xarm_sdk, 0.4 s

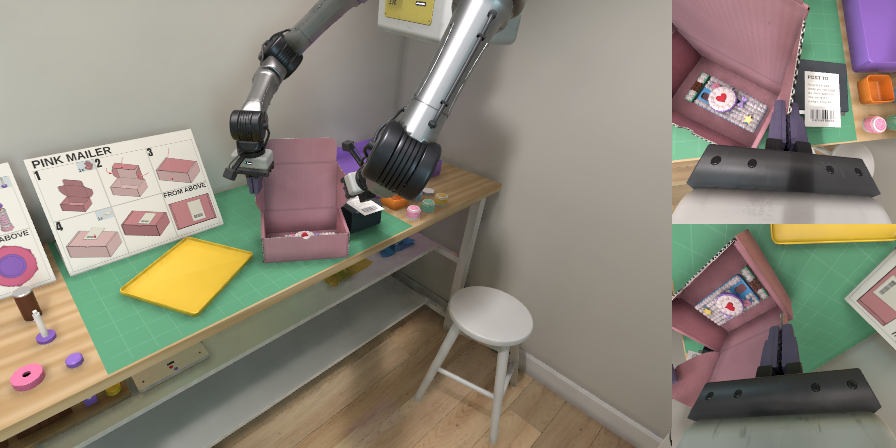R 412 -129 184, -6 -11 -99, 87 -50 0, 2. L 164 -70 166, 12 -74 -66, -99 -17 0, 2. Base. Camera 557 866 664, -30 -80 -51, -94 34 3
right.set_servo_cartesian([412.2, -128.7, 184.4, 179.7, 7.1, 60.1])
right.set_gripper_position(21)
left.set_servo_cartesian([164.1, -70.3, 166.0, 179.8, -48.9, -80.2])
left.set_gripper_position(21)
base.move(0.0, 0.0, 0.0)

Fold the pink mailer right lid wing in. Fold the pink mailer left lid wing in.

right.set_servo_cartesian([395.9, -121.6, 184.4, 179.8, 7.6, 77.3])
right.set_gripper_position(0)
left.set_servo_cartesian([187.6, -70.1, 164.9, 179.4, -49.3, -97.3])
left.set_gripper_position(3)
